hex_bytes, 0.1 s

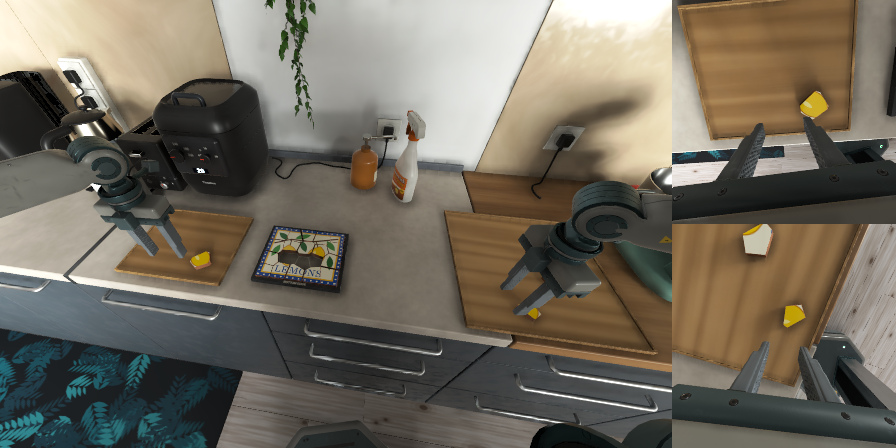R 389 521 278, -1 100 0, 3 0 -100, 48. L -421 514 402, 0 100 0, 100 0 -8, 63. Base. Head -6 46. Camera 587, 0 72 69, 100 0 0

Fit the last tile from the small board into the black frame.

88781E833800800800A0E800800800800800800819800800800800800
